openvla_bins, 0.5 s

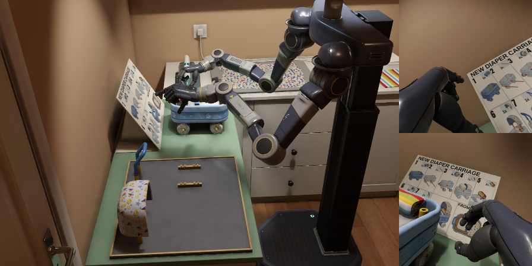R -76 -227 1962, -37 93 -2, -88 -35 -32, 30, tips 15 24 124, 24 69 125, 7 69 125, -10 40 66, -22 39 60. L -123 -121 1584, -67 51 54, 73 58 35, 70, tips 15 12 123, 15 -103 125, 6 -43 75, -10 -40 66, -21 -39 60. Base. Camera 973, -3 -85 -53

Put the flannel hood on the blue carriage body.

128 128 128 128 128 128 81 128 128 128 128 128 128 128 128 128 128 128 128 128 128 128 132 141 108 125 120 131 151 128 118 130 127 140 130 128 128 128 128 128 128 128 128 128 128 128 128
